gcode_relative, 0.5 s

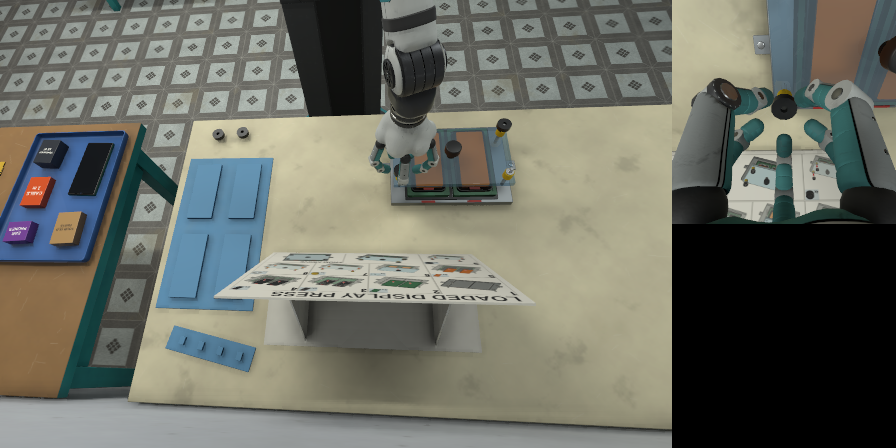R 529 170 105, 0 0 -100, 83 56 0, 44, tips 0 -30 147, 29 -9 146, 18 25 146, -17 24 147, -29 -10 147. Base. Camera 930 109 739, -39 -10 -92, -3 99 -10

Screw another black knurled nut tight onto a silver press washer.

G91 G1 X-2.1 Y-3.4 Z2.3 A0.0 B0.0 C6.7 S45.5
M100 (thumb) 0.0 -1.4 0.0
M100 (index) 1.4 -0.5 0.0
M100 (middle) 1.0 1.5 0.0
M100 (ring) -0.9 0.8 -0.1
M100 (little) -1.4 -0.4 0.0
